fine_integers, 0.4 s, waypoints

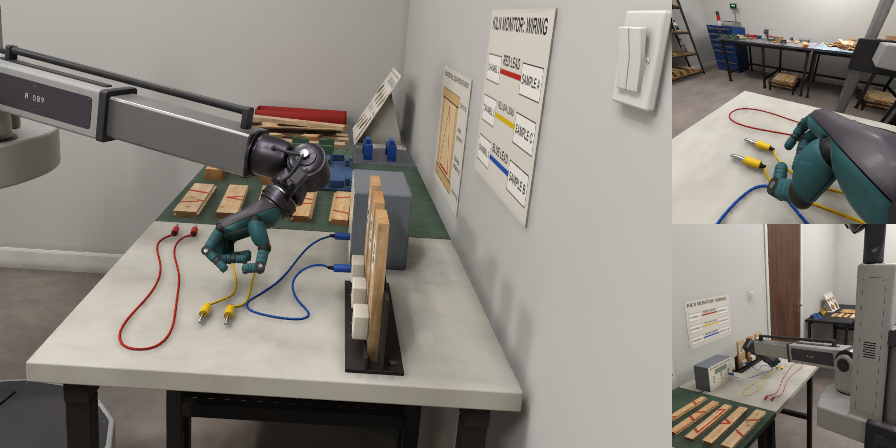R 694 -278 49, 11 -55 -83, -98 -19 0, 7, tips 17 29 104, 18 66 105, 6 36 87, -8 31 78, -18 32 70. Base. Camera 1018 -1349 467, -15 95 -28, 98 17 6
69388,-27820,4902,20801,-17139,6323,672,1708,2936,10438,1770,6605,10531,641,3610,8655,-848,3144,7807,-1807,3190,7008,0,0,0

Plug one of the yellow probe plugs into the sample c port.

69604,-28915,4238,20905,-17214,6153,703,1710,2930,10440,1760,6580,10527,637,3618,8690,-834,3099,7701,-1769,3212,7080,-5,0,-1
